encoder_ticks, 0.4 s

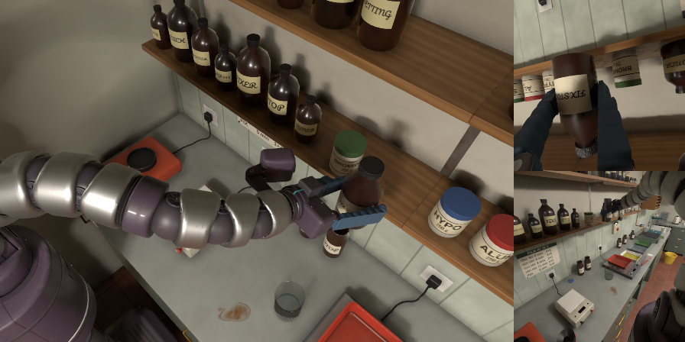R joints 82 13 -21 15 -76 -16 92, 674 -517 1510, 91 -15 -39, 17 99 1, 82. Torso joints 488. Camera 199 -698 2160, 44 42 -79, 69 -72 0
2983,2197,1807,2214,1182,1861,3091,82,488

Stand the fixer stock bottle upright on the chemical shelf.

2988,2209,1807,2197,1139,1866,3123,72,488
